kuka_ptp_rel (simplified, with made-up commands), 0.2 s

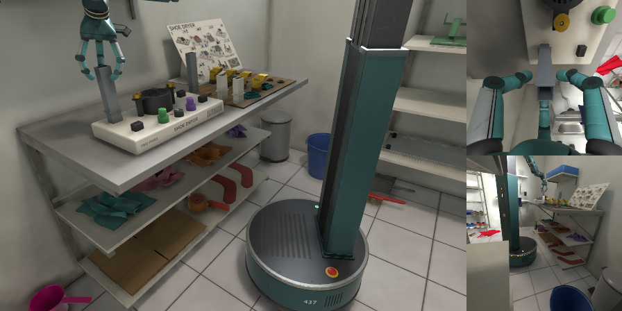R joints -20 57 40 -33 -83 -97, 671 168 999, 9 15 -98, -50 86 9, 47, tips 0 -32 153, 28 16 153, -27 16 153. Torso joints 761. Base. Camera 204 947 1199, 10 -86 -50, -99 -10 -2

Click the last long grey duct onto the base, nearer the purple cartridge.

PTP_REL {A1 0.20, A2 0.25, A3 8.11, A4 0.26, A5 -6.94, A6 -4.70}
